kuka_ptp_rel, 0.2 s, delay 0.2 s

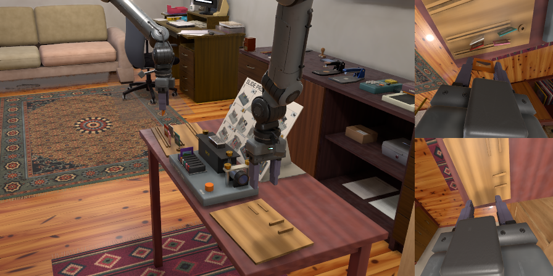R joints -1 76 -72 105 -19 -29 15, 129 -420 172, 0 0 -100, 99 -17 0, 50. L joints 7 61 -65 103 -39 -40 65, 210 324 164, 0 1 -100, -62 -78 -1, 49. Torso joints 728. Base. Camera -540 -1175 718, 50 77 -39, 84 -54 1

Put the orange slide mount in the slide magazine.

L: PTP_REL {A1 1.09, A2 -4.67, A3 -1.74, A4 1.27, A5 -2.98, A6 -5.19, A7 -2.97}
L: GRIP(46.3)
